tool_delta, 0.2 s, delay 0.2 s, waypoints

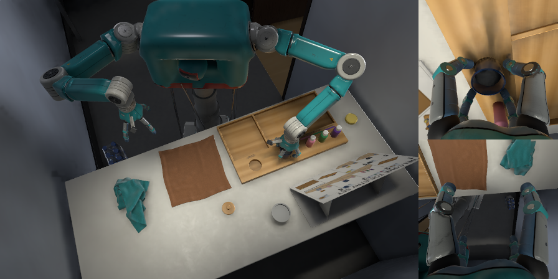R -330 995 559, 1 100 -1, -88 1 48, 126, tips 0 -73 123, 72 0 123, 0 72 123, -72 0 123. L 268 1290 566, 0 100 1, -78 -1 62, 68, tips 0 41 123, 40 0 123, 0 -41 123, -41 0 123. Base. Camera 1355, -6 90 44, 100 6 0

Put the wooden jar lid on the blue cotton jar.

R500499500500500500500t500500500i500500500m500500500r500500500 L542505450501501500501t500500500i500500500m500499500r499500500 B499500499
